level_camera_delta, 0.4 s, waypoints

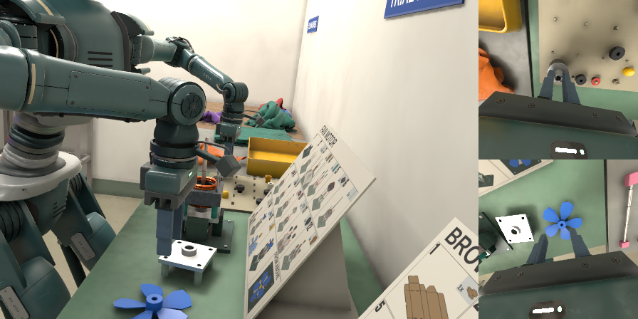R -74 296 582, 1 100 1, -14 1 -99, 43. L 3 354 1254, -1 100 0, -16 0 -99, 17. Base. Camera 421, 3 27 96, 99 -11 0

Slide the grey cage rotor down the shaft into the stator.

R500500500 L494410446500500500483 B500500500
